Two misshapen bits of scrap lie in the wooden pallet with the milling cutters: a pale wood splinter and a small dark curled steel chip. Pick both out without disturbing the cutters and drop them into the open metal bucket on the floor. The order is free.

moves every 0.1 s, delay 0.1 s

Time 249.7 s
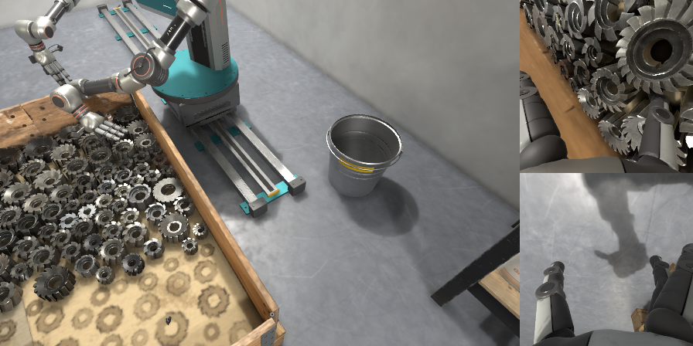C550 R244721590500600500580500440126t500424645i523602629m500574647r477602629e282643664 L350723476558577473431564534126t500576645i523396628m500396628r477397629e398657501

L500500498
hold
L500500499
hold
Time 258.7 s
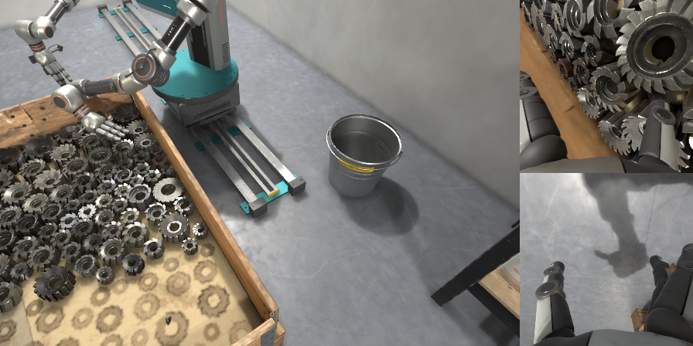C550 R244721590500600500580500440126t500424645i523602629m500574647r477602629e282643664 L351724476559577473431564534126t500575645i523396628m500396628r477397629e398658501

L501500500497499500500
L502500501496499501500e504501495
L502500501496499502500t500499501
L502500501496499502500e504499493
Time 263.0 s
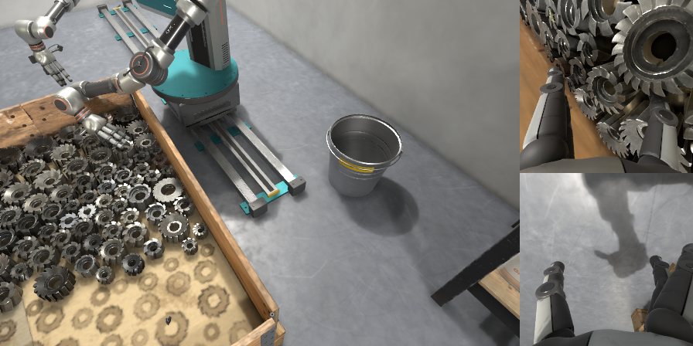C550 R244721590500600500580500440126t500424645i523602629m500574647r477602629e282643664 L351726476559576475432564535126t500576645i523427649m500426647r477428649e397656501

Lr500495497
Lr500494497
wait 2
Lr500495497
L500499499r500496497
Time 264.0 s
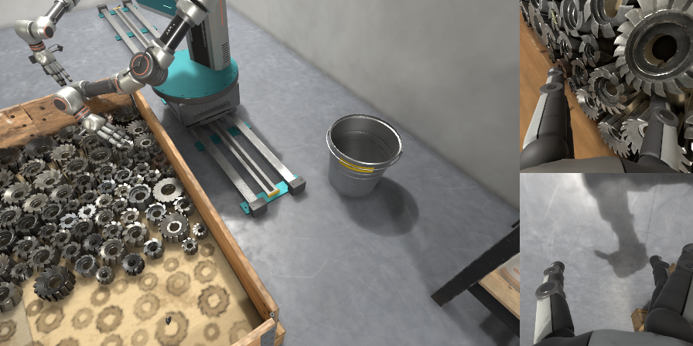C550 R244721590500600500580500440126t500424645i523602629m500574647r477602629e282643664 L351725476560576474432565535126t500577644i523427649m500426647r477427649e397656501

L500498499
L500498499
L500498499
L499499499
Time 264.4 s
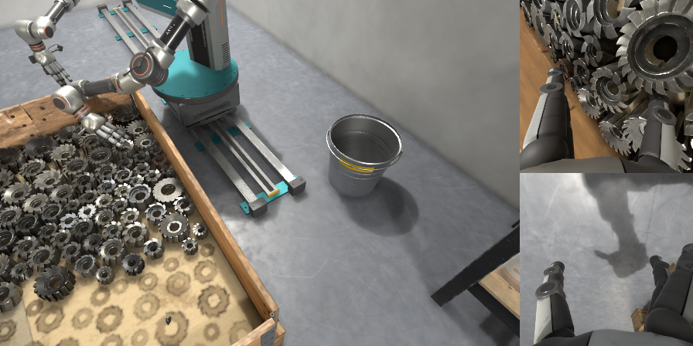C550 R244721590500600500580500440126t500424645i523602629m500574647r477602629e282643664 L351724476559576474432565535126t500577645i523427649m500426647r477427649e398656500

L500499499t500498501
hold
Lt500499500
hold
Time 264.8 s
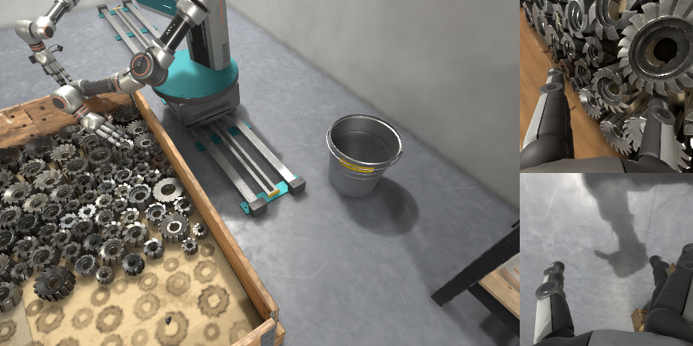C550 R244721590500600500580500440126t500424645i523602629m500574647r477602629e282643664 L351723475560576474432565534126t500575645i523427649m500426647r477427649e398656500

Lt500501500
hold
Lt500501500
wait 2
L500501502
L500502504
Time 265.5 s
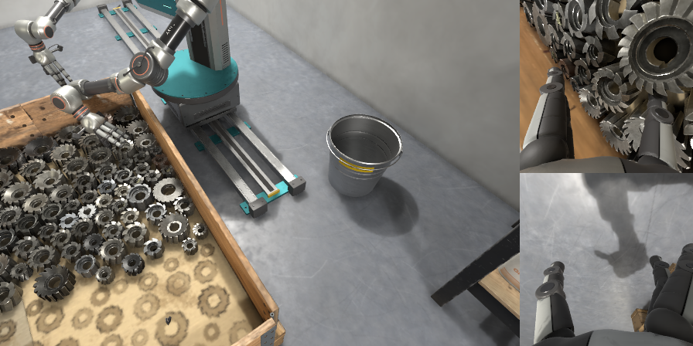C550 R244721590500600500580500440126t500424645i523602629m500574647r477602629e282643664 L351724476560576474432565534126t500576645i523427649m500426647r477427649e398656500

L500503504
L501503503501500500500
L500503501
L500503500501500499500
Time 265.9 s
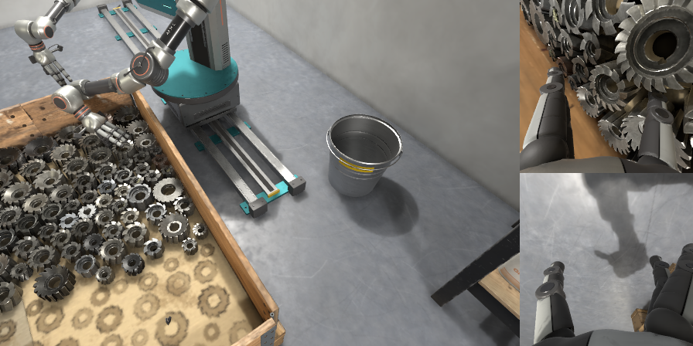C550 R244721590500600500580500440126t500424645i523602629m500574647r477602629e282643664 L351725477560576475432565535126t500576645i523427649m500426647r477427649e398657501

L500503500
hold
L500502500
hold
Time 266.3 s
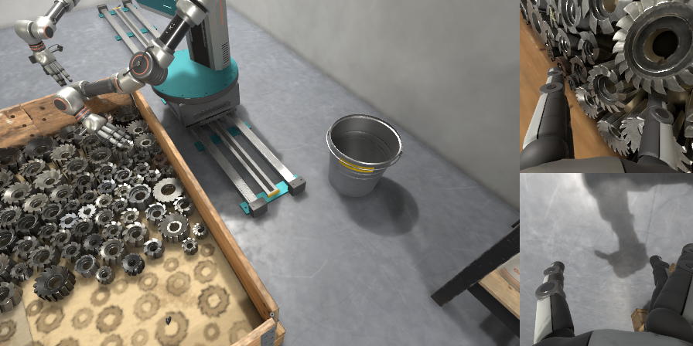C550 R244721590500600500580500440126t500424645i523602629m500574647r477602629e282643664 L351726477560576476433565535126t500576645i523427649m500426647r477427649e397656502

hold
L500501500t500500499
hold
hold
L500501499499500500500
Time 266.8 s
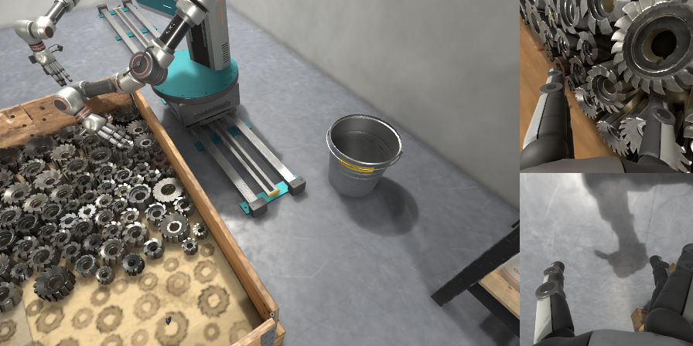C550 R244721590500600500580500440126t500424645i523602629m500574647r477602629e282643664 L351726477560576476432565535126t500575645i523427649m500426647r477427649e397656502

hold
L500500498499500500500
L500500498498500500500
L500500498
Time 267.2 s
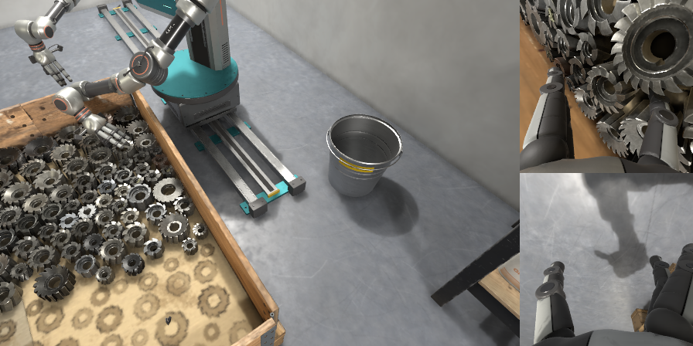C550 R244721590500600500580500440126t500424645i523602629m500574647r477602629e282643664 L351726477560576475432565535126t500575645i523427649m500426647r477427649e397656502

L500500498499500500500
hold
hold
hold
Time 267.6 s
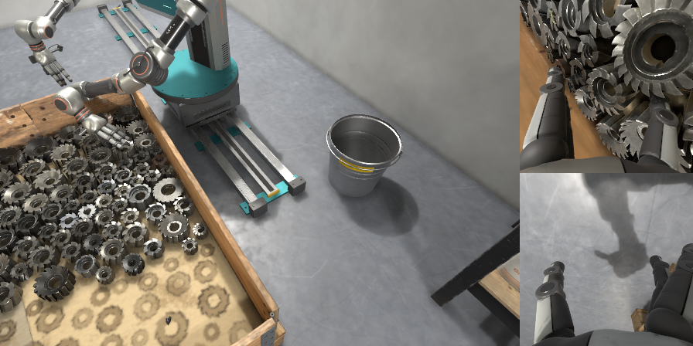C550 R244721590500600500580500440126t500424645i523602629m500574647r477602629e282643664 L351726476559576474432565535126t500576645i523427649m500426647r477427649e397656501

L500499499
L500497499
L500496499
L500497499499499501500
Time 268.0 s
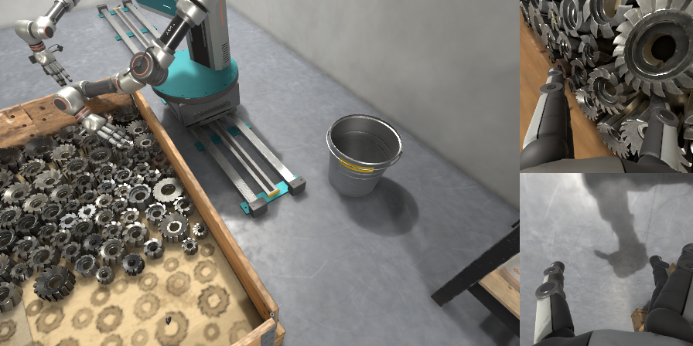C550 R244721590500600500580500440126t500424645i523602629m500574647r477602629e282643664 L351725476559576474432565535126t500576645i523427649m500426647r477427649e397656501

L500497499
hold
L500498498
hold
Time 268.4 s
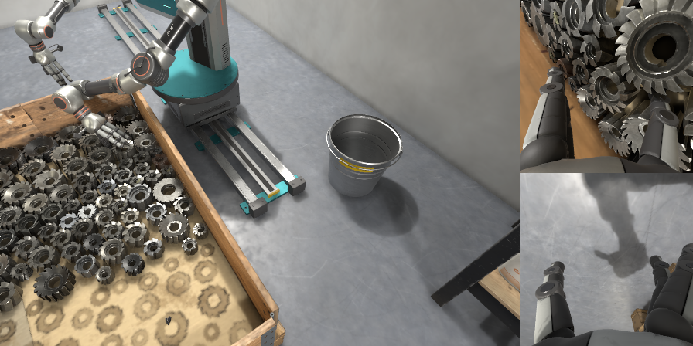C550 R244721590500600500580500440126t500424645i523602629m500574647r477602629e282643664 L351725476559576474432565534126t500576645i523427649m500426647r477427649e398657500

Lt500500501
hold
hold
hold
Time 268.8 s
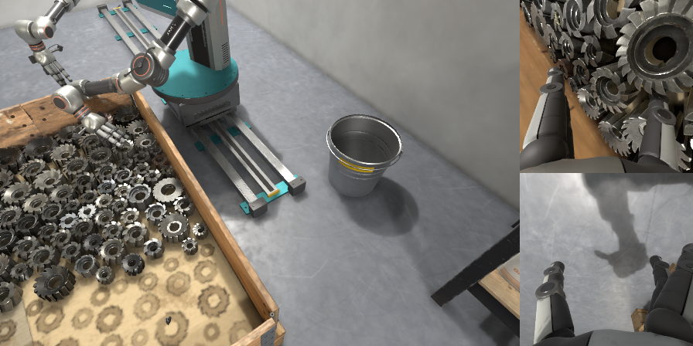C550 R244721590500600500580500440126t500424645i523602629m500574647r477602629e282643664 L351724476559576474432564534126t500577645i523427649m500426647r477427649e398657500

hold
Lt500498501
hold
L500500499t500498500
L500500498
Lt500497500e499497497
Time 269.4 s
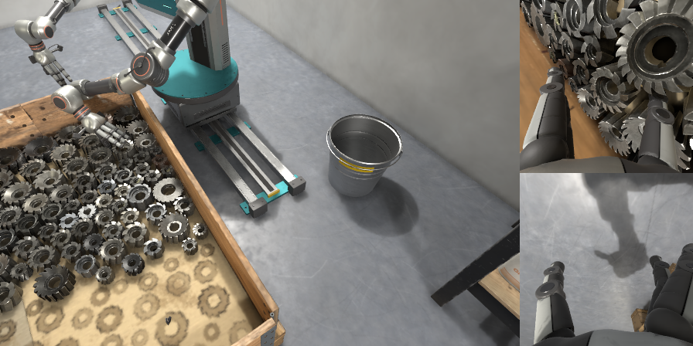C550 R244721590500600500580500440126t500424645i523602629m500574647r477602629e282643664 L351724476559577474432564535126t500577645i523427649m500426647r477427649e398656500

hold
hold
hold
hold
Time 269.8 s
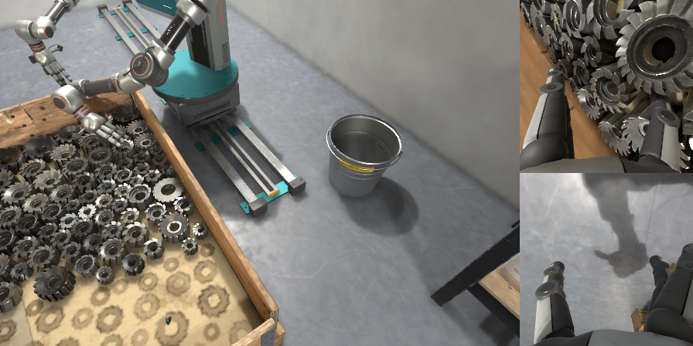C550 R244721590500600500580500440126t500424645i523602629m500574647r477602629e282643664 L351724476559577474432564535126t500577644i523427649m500426647r477427649e398656499

L500501500498499500500t500496502
L499501501497499500500
L499500501497499501500
L499500500497499501500
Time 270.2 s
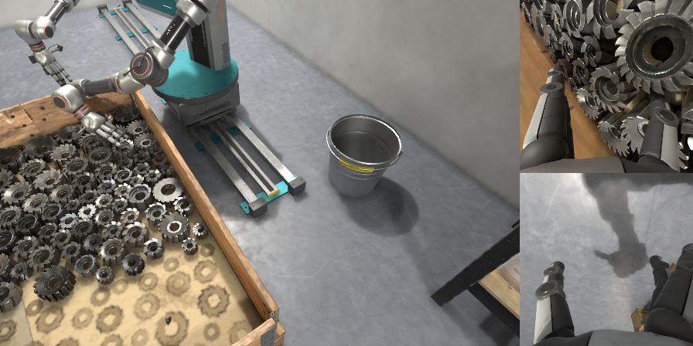C550 R244721590500600500580500440126t500424645i523602629m500574647r477602629e282643664 L350724476558577472431564533126t500575645i523427649m500426647r477427649e398656499

L499501500497499500500
L500501500
hold
Lt500500501
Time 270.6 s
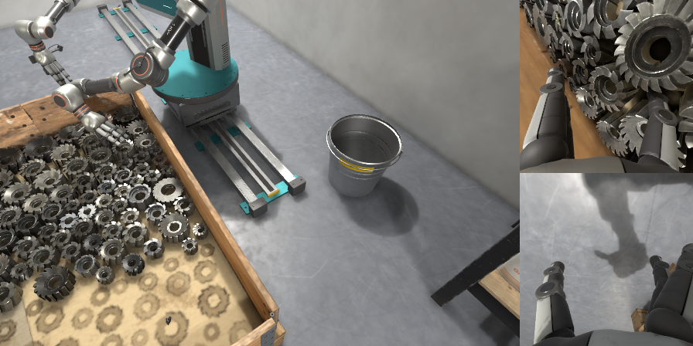C550 R244721590500600500580500440126t500424645i523602629m500574647r477602629e282643664 L350724477558576471431565532126t500574646i523427649m500426647r477427649e398656500

Lt500501500
hold
hold
L501501499498499501500t500502499
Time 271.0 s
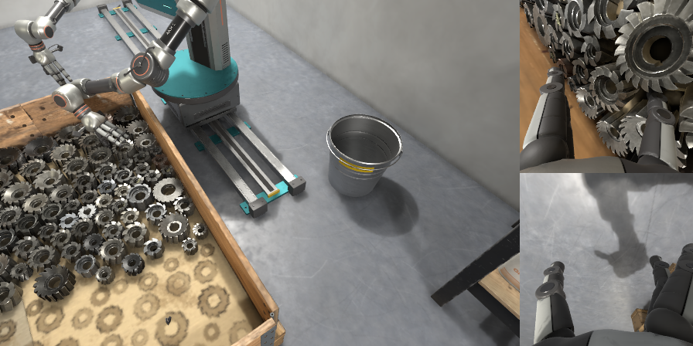C550 R244721590500600500580500440126t500424645i523602629m500574647r477602629e282643664 L350724477558576471431565532126t500574646i523427649m500426647r477427649e398656500

L502501499
L503501499498499500500t500502499
L503501500497499500500t500502499
L503501500497499501500
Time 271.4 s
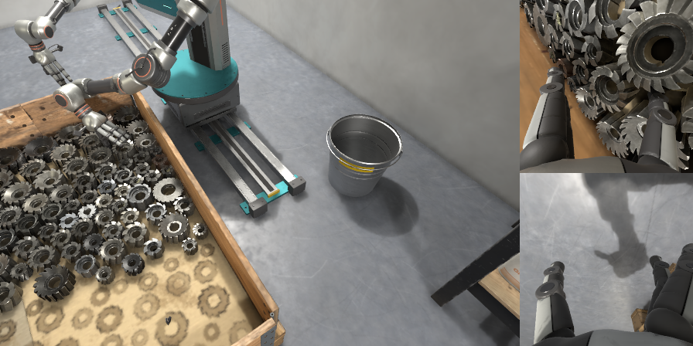C550 R244721590500600500580500440126t500424645i523602629m500574647r477602629e282643664 L351724477557576469430564531126t500576645i523427649m500426647r477427649e400657499

L503501499
hold
hold
hold
hold
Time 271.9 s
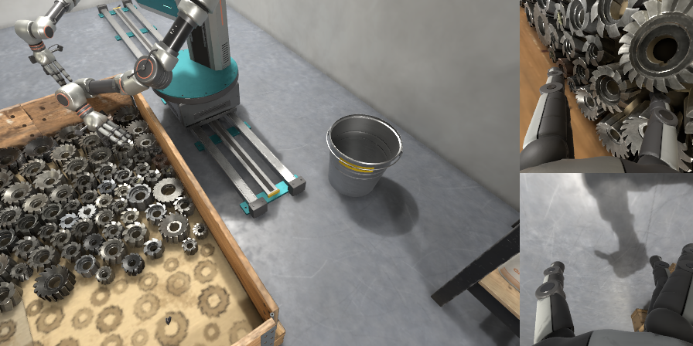C550 R244721590500600500580500440126t500424645i523602629m500574647r477602629e282643664 L351724477556577469429564530126t500577644i523427649m500426647r477427649e401658498

L499500499t500498501
L498500500
L498500500498499500500t500498501
hold
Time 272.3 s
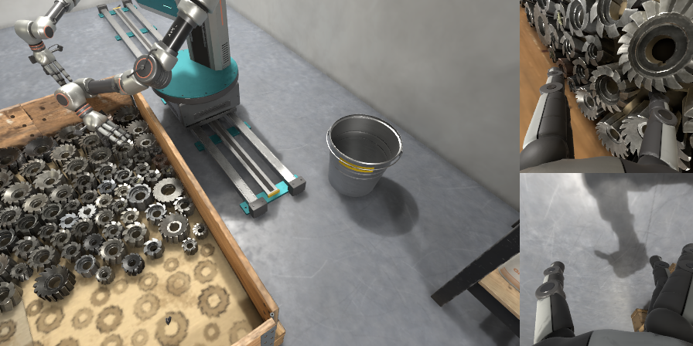C550 R244721590500600500580500440126t500424645i523602629m500574647r477602629e282643664 L351724477556577469429564530126t500575645i523427649m500426647r477427649e400658499

L499501499
hold
hold
L500500498t500501499
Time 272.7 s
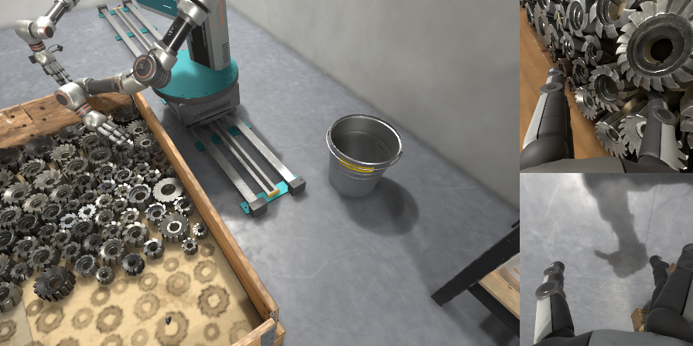C550 R244721590500600500580500440126t500424645i523602629m500574647r477602629e282643664 L350724477556576468429564530126t500574646i523427649m500426647r477427649e400658499

hold
hold
Lt500502499
hold
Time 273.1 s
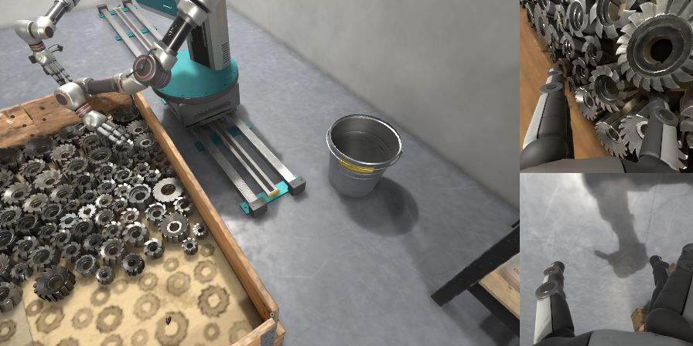C550 R244721590500600500580500440126t500424645i523602629m500574647r477602629e282643664 L350724477556577468429564530126t500574645i523427649m500426647r477427649e400658499

hold
L502501498t500502499
Lt500503499
L502500498
L502500498
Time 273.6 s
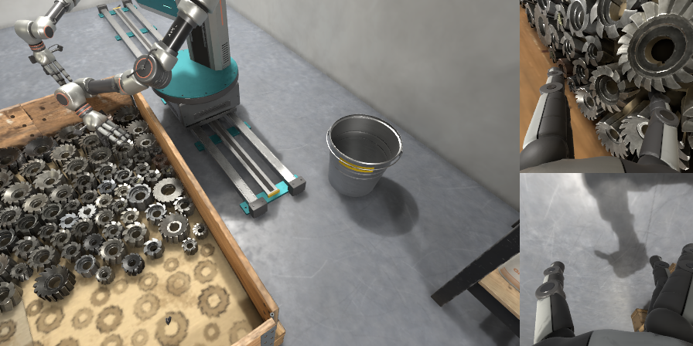C550 R244721590500600500580500440126t500424645i523602629m500574647r477602629e282643664 L351724477556577468429564530126t500576645i523427649m500426647r477427649e401658499

L502500498
hold
L501501499t500499501
hold
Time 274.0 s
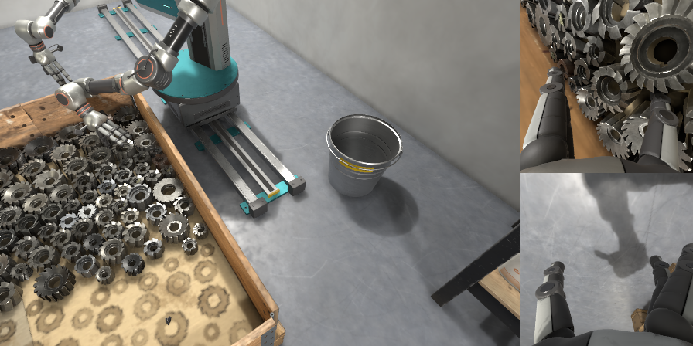C550 R244721590500600500580500440126t500424645i523602629m500574647r477602629e282643664 L351723476556577468429564530126t500578644i523427649m500426647r477427649e401658498

Lt500498501
hold
Lt500497501
hold
L500501499t500497501
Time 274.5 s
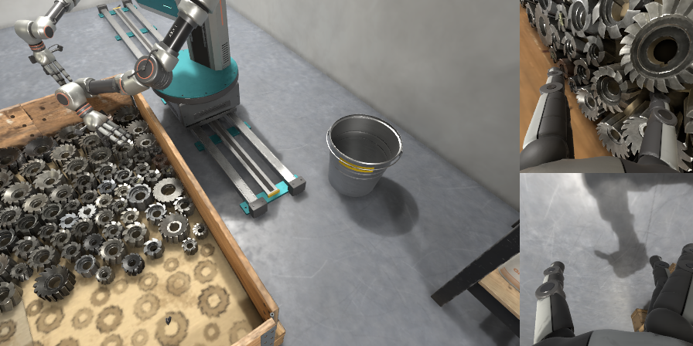C550 R244721590500600500580500440126t500424645i523602629m500574647r477602629e282643664 L351723476556577468429564530126t500577644i523427649m500426647r477427649e402658498

hold
L500501499498499500500t500497502
L499501499
Lt500497501
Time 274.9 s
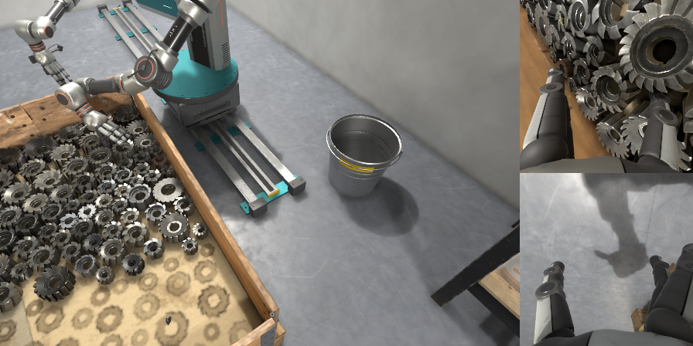C550 R244721590500600500580500440126t500424645i523602629m500574647r477602629e282643664 L351723477556577468429564530126t500577645i523427649m500426647r477427649e401658498

L500501498
L500501498t500498500
hold
hold
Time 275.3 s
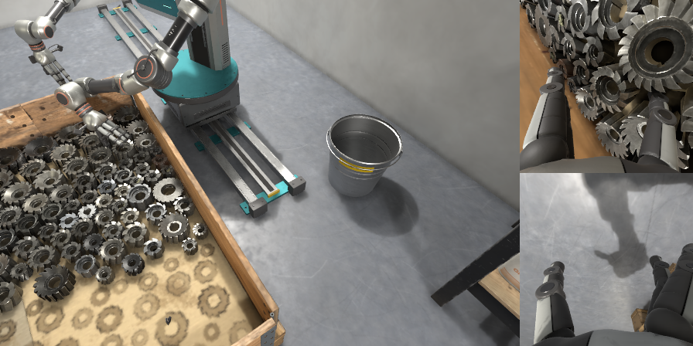C550 R244721590500600500580500440126t500424645i523602629m500574647r477602629e282643664 L350723476555577468429564530126t500575645i523427649m500426647r477427649e401658498

hold
hold
L502501498498499499500
L503501498
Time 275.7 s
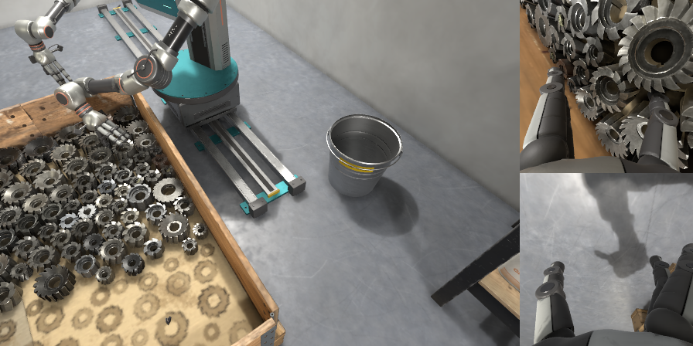C550 R244721590500600500580500440126t500424645i523602629m500574647r477602629e282643664 L350723476555577468429564530126t500575645i523427649m500426647r477427649e401658498

Lt500499501
L503502498
L503502498t500498501
hold
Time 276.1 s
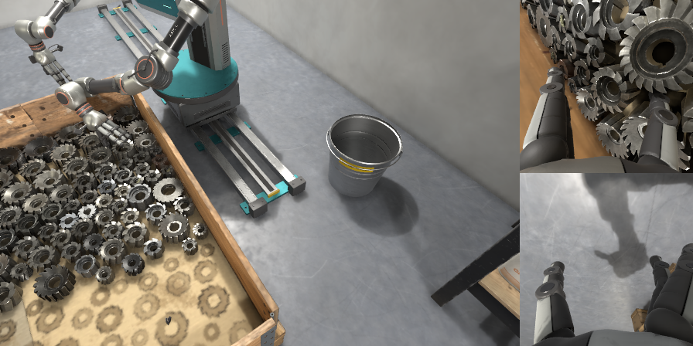C550 R244721590500600500580500440126t500424645i523602629m500574647r477602629e282643664 L351723476555577467429564529126t500577645i523427649m500426647r477427649e402658498

Lt500497501
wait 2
Lt500496502
L501501499
L501501499498499499500
L500502499
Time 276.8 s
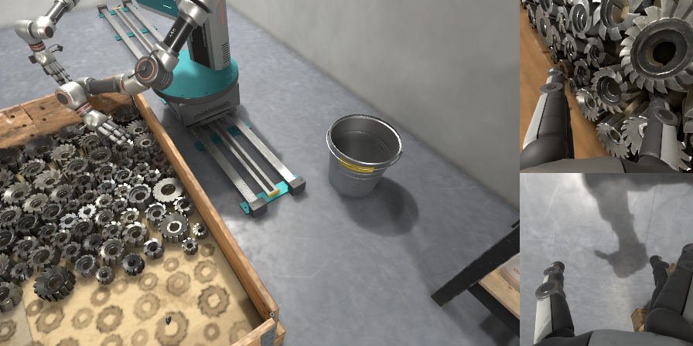C550 R244721590500600500580500440126t500424645i523602629m500574647r477602629e282643664 L351723476555577467429564529126t500577645i523427649m500426647r477427649e402658498

L500502499t500496501
hold
hold
L501501498
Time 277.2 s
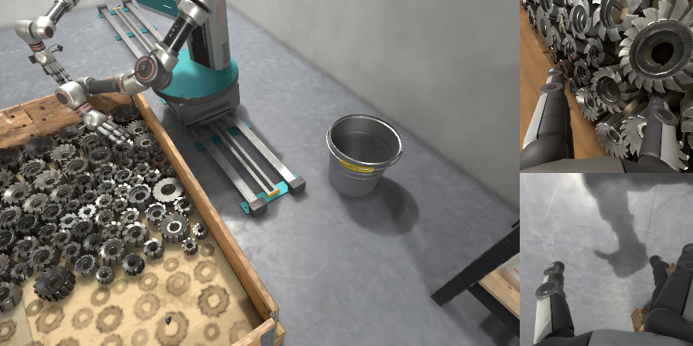C550 R244721590500600500580500440126t500424645i523602629m500574647r477602629e282643664 L351723476555577467428564529126t500575645i523427649m500426647r477427649e401658498

hold
L501502499
Lt500498501
hold
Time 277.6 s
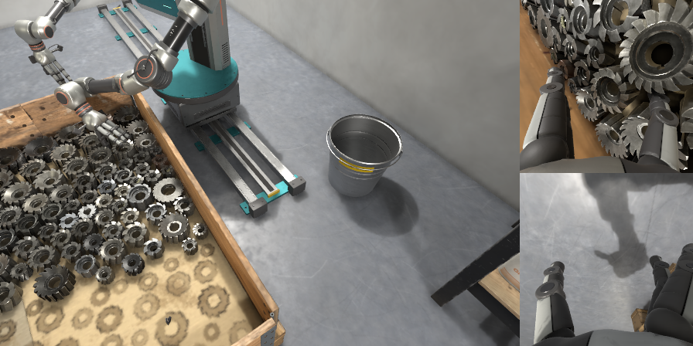C550 R244721590500600500580500440126t500424645i523602629m500574647r477602629e282643664 L350723476555577467428564529126t500575645i523427649m500426647r477427649e401658498

hold
L502502499
L503502499t500499501
hold
L503502498
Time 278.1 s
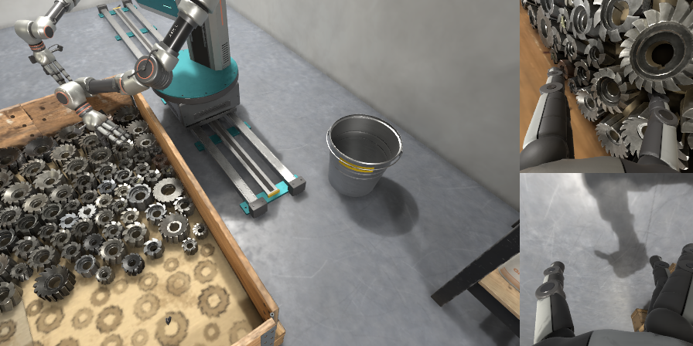C550 R244721590500600500580500440126t500424645i523602629m500574647r477602629e282643664 L351723476555577467428564528126t500575645i523427649m500426647r477427649e402658498

hold
hold
hold
L503502499
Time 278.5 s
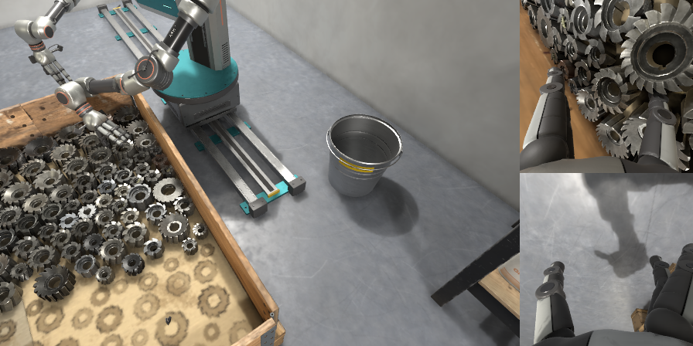C550 R244721590500600500580500440126t500424645i523602629m500574647r477602629e282643664 L351723476555577467428563529126t500576645i523427649m500426647r477427649e402658498

hold
L502502499
Lt500497501
hold
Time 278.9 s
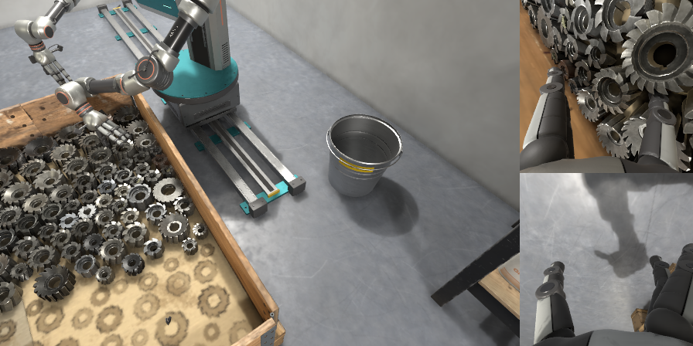C550 R244721590500600500580500440126t500424645i523602629m500574647r477602629e282643664 L351723476555577467428563528126t500576645i523427649m500426647r477427649e402658497

hold
L501502499
L501502499498500499500t500497501
L501502499
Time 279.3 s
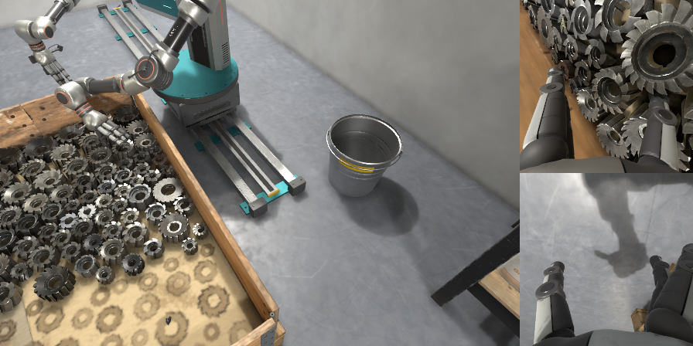C550 R244721590500600500580500440126t500424645i523602629m500574647r477602629e282643664 L351723476554577466428564528126t500576645i523427649m500426647r477427649e402658498

L501502499
hold
L500502500
hold
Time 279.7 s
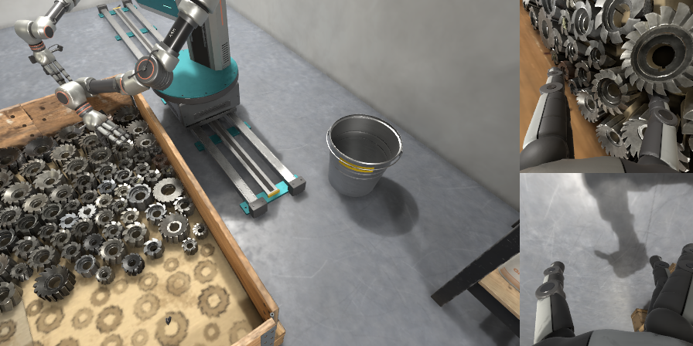C550 R244721590500600500580500440126t500424645i523602629m500574647r477602629e282643664 L351723475554577466428564528126t500575645i523427649m500426647r477427649e402658498

hold
Lt500499500
hold
hold
L502502500499499499500t500499500
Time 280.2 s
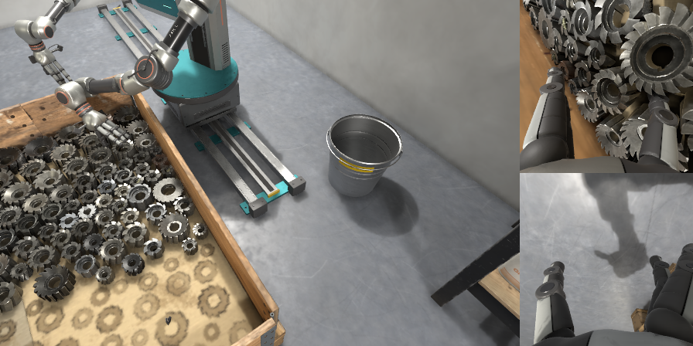C550 R244721590500600500580500440126t500424645i523602629m500574647r477602629e282643664 L350723475555576466428564528126t500574645i523427649m500426647r477427649e402658498

L503502500498499500500t500500501
L503502500498500500500t500501500
L503502501498500500500e502500497
L502502501497500500500e501499497
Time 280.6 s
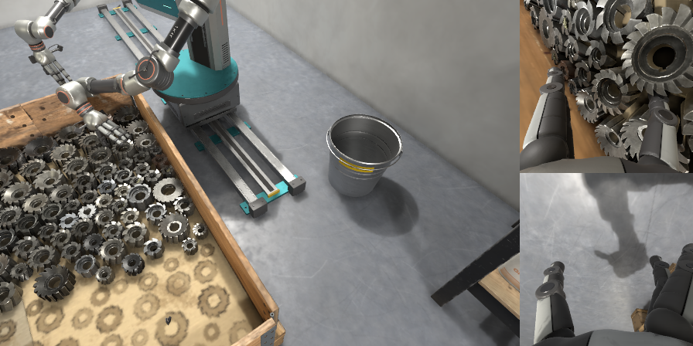C550 R244721590500600500580500440126t500424645i523602629m500574647r477602629e282643664 L351723475554576464427563526126t500575645i523427649m500426647r477427649e403659498

L502502501e500500499
hold
L502502500499499499500
hold
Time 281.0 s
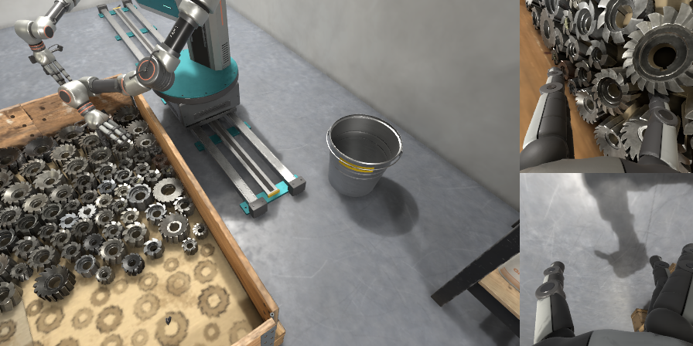C550 R244721590500600500580500440126t500424645i523602629m500574647r477602629e282643664 L351723476553576462427563525126t500576645i523427649m500426647r477427649e404659496

hold
L501503500499500499500
hold
L501504500498500500500
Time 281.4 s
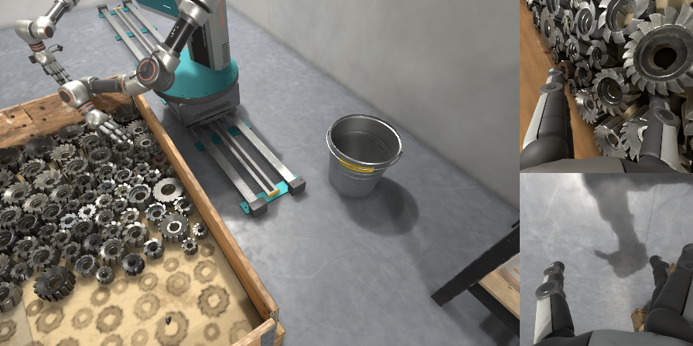C550 R244721590500600500580500440126t500424645i523602629m500574647r477602629e282643664 L351723476553576462426563524126t500576645i523427649m500426647r477427649e404659496

Le501504505
L502504500498500499500
L501504500497500499500
hold
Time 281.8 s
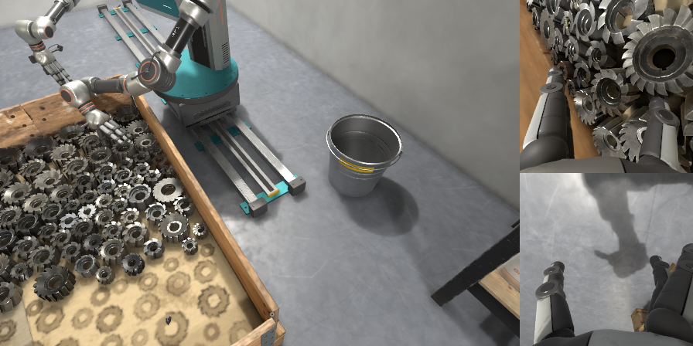C550 R244721590500600500580500440126t500424645i523602629m500574647r477602629e282643664 L351723476551576460426563523126t500575645i523427649m500426647r477427649e404660497

L501504499499499499500
hold
hold
L502503498t500502500
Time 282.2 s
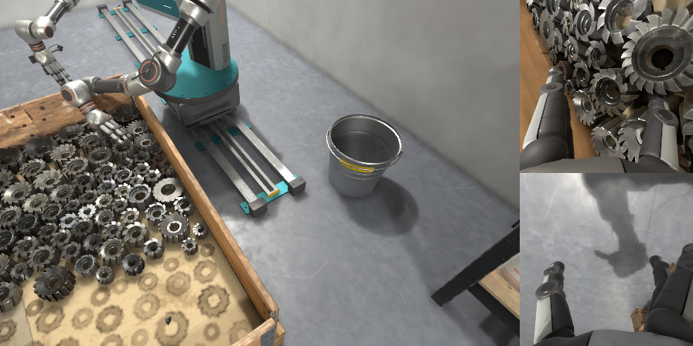C550 R244721590500600500580500440126t500424645i523602629m500574647r477602629e282643664 L351723476551576459425562523126t500574645i523427649m500426647r477427649e405660497

Lt500503499
L501502498
hold
hold
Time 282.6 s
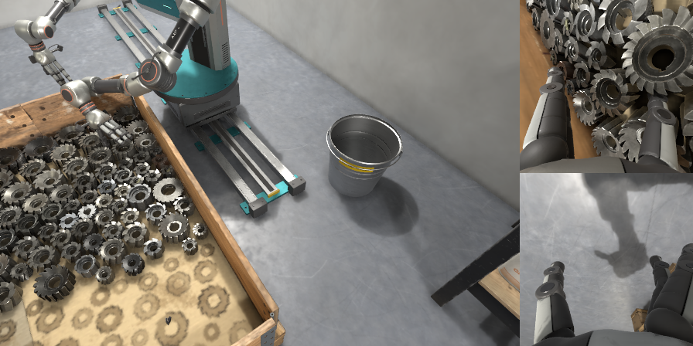C550 R244721590500600500580500440126t500424645i523602629m500574647r477602629e282643664 L351723476551576459425562523126t500575646i523427649m500426647r477427649e405660497

hold
hold
L500502499
hold
hold
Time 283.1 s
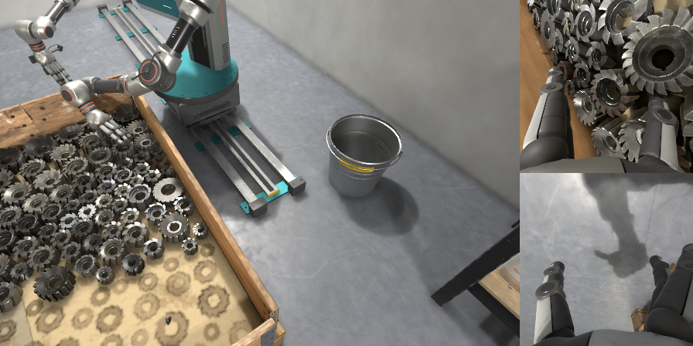C550 R244721590500600500580500440126t500424645i523602629m500574647r477602629e282643664 L351723476551576459425563522126t500575645i523427649m500426647r477427649e404660497

Lt500503499
Lt500503498
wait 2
R500499500 L501501499
R500497500e500496500 L501498499e499497503
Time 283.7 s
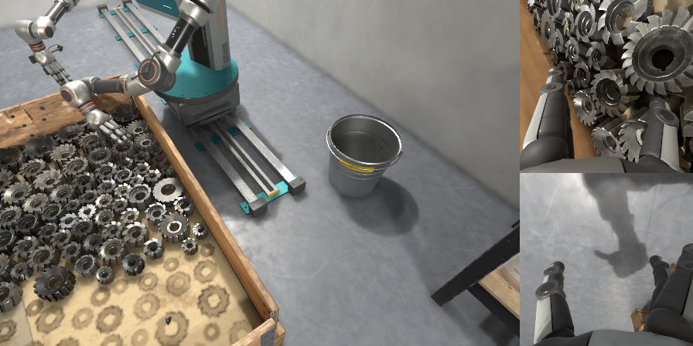C550 R244721590500600500580500440126t500424645i523602629m500574647r477602629e282643664 L351723476551576459425563522126t500576645i523427649m500426647r477427649e404660497

R500495500e500495500 L500496499e498495503
Le498496502
L500500500500500500500
L500500500t500499501
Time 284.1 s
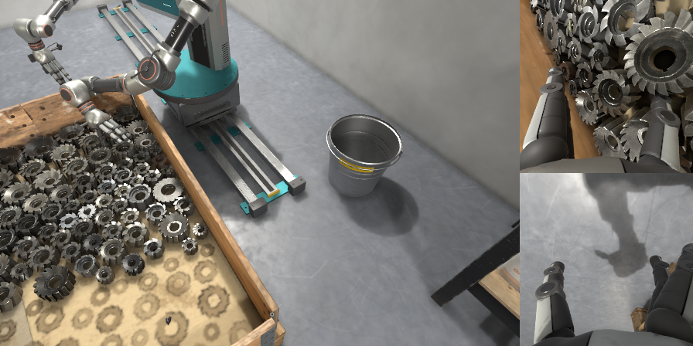C550 R244720590500600500580500440126t500424645i523602629m500574647r477602629e282642664 L351722476552575459426563522126t500577644i523427649m500426647r477427649e404659498

hold
Lt500498502
hold
Lt500497501
